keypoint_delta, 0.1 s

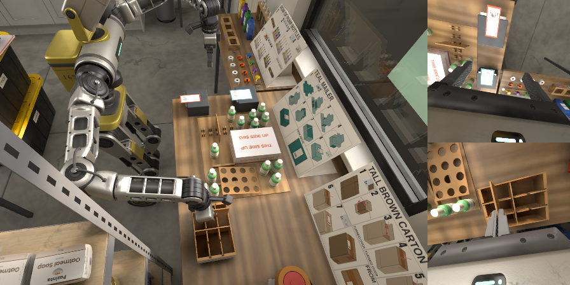R 17 801 242, 26 97 3, 15 -1 -99, 2. L 2 654 893, 0 100 0, -8 0 100, 110. Base. Camera 948, 3 84 55, 100 -4 0

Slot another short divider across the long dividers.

R510504502487504495486504504 B500500500
